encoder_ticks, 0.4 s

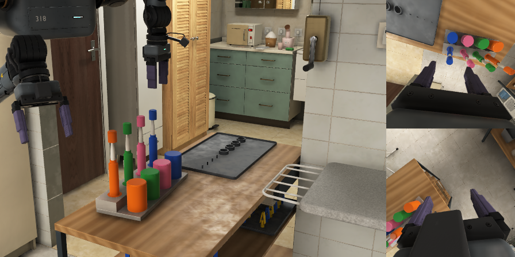R joints 7 11 -3 120 17 -101 -3, 507 -302 294, 44 -10 -89, -15 -99 3, 94. L joints 112 38 -116 129 -70 6 21, 365 169 334, 0 0 -100, 39 -92 0, 70. Torso joints 756. Camera 1459 -793 619, -67 69 -29, 72 70 1
2126,2169,2008,3416,2243,896,2016,94,3323,2483,729,3519,1252,2118,2285,70,756

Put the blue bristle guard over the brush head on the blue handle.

done
